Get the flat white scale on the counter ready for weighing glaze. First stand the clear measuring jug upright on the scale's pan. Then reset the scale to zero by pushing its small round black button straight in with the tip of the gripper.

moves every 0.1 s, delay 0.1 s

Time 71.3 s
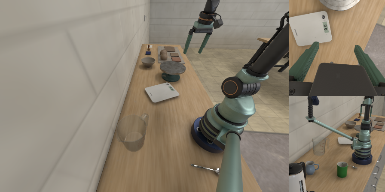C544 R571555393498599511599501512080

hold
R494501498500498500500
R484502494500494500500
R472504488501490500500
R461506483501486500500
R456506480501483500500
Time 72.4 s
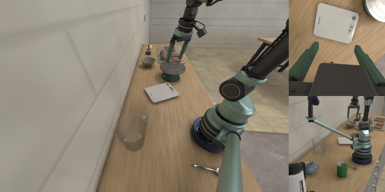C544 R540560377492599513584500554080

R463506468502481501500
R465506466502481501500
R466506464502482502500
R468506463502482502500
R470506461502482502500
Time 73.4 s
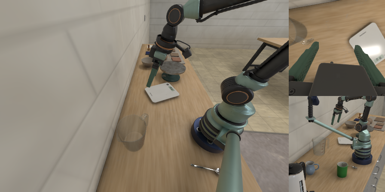C544 R509567339477597510530497595080

R483509453501482502500
R485510452501482502470
R487511451501482503500
R489511451501481503500
R491513450501481503500
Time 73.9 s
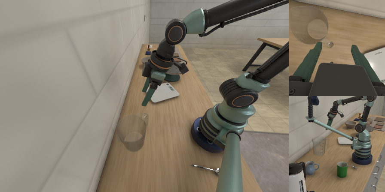C544 R501572315470595504497495600052

R493516448500482503500
R496519448500482502500
R498521449500483501500
R500521457500487501500
R500518470500491501500
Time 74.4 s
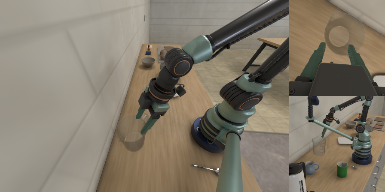C544 R498582290467594495466493594050

R500512482
R500505491500498500500
hold
hold
hold
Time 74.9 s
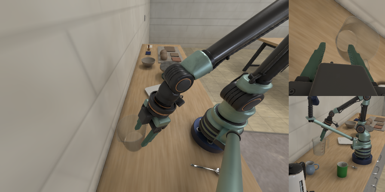C544 R498586284467594493460493591050

hold
R498510499
R495520499
R493527498
R491530498
R491525498
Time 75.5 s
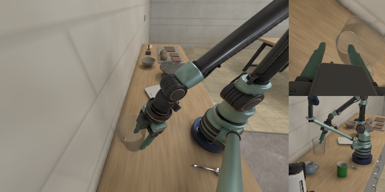C544 R496594284467594493460493591050

R493517499
R497508499
hold
hold
R500500500500500500460
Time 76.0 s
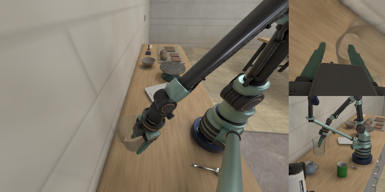C544 R494602283467594492460493591050

R500501500500500500460
R500500500500500500460
R500500500500500500477
hold
hold
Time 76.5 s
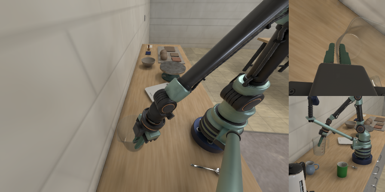C544 R493602283467594492460493591005

hold
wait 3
R501493500
R501486500
R499478500
R499474501
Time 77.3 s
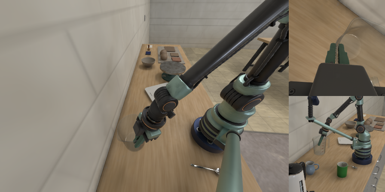C544 R494599283467594492460493591005

R500477501
R500484501
R500492501
hold
hold
